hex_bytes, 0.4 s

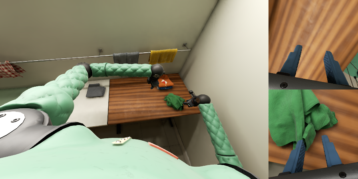R 509 788 417, -5 92 40, 81 -19 55, 33. L 142 609 487, -2 98 20, 31 19 -93, 42. Base. Camera 895, 0 81 59, 100 0 0

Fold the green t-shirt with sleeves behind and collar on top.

6F67847E47C18639ABB44AF28A5A207A07D1734A44800800800
